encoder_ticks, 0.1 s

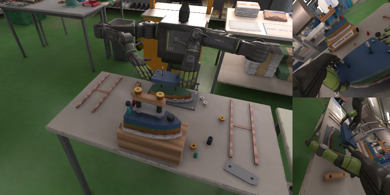R joints 91 69 -82 132 89 -52 -4, 393 -152 70, 21 4 -98, 41 91 12, 96, tips 123 21 42, 40 137 100, 4 150 106, -17 145 97, -38 124 84. L joints 103 40 -81 128 70 -96 88, 418 101 121, 2 -1 -100, -100 -3 -2, 63, tips 16 -8 125, 21 -88 125, 4 -84 125, -13 -81 122, -28 -83 109. Torso joints 234. Base. Camera 1228 191 667, -72 -26 -64, -34 94 0
3085,2836,1112,3545,3057,1458,2005,96,123,21,42,40,137,100,4,150,106,-17,145,97,-38,124,84,3218,2498,1123,3504,2840,954,3049,63,16,-8,125,21,-88,125,4,-84,125,-13,-81,122,-28,-83,109,234,0,0,2048

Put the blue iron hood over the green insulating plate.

3061,2842,1102,3549,3032,1479,2001,96,123,21,42,42,138,98,4,149,106,-17,145,97,-38,124,84,3198,2500,1109,3516,2813,962,3061,48,18,-22,124,21,-76,125,4,-84,125,-13,-81,122,-28,-83,109,234,0,0,2048
